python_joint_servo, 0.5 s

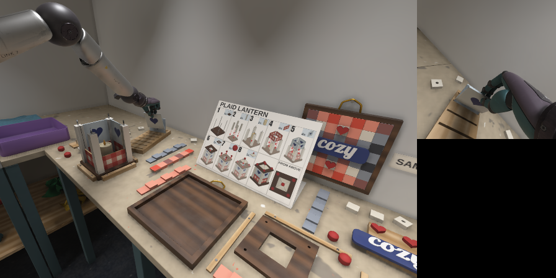R joints -7 70 20 64 -7 -12 -16, 778 273 135, 36 18 -92, 82 41 40, 0, tips 15 39 124, 24 52 125, 7 53 124, -10 43 56, -22 42 51. Torso joints 776. Base. Camera 239 -646 466, 67 62 -41, 69 -72 4
arm.servo_j([-0.115, 1.226, 0.353, 1.125, -0.126, -0.207, -0.277])
arm.gripper.move(0.000)
arm.move_thumb(0.015, 0.039, 0.124)
arm.move_index(0.024, 0.052, 0.125)
arm.move_middle(0.007, 0.053, 0.124)
arm.move_ring(-0.010, 0.043, 0.056)
arm.move_little(-0.022, 0.042, 0.051)
torso.move(0.776)
base.move(0.000, 0.000, 0.000)

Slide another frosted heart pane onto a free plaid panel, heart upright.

arm.servo_j([0.415, 1.054, 0.951, 1.465, -0.523, 0.140, -0.458])
arm.move_thumb(0.017, 0.058, 0.117)
arm.move_index(0.022, 0.044, 0.122)
arm.move_middle(0.006, 0.045, 0.120)
arm.move_ring(-0.011, 0.042, 0.057)
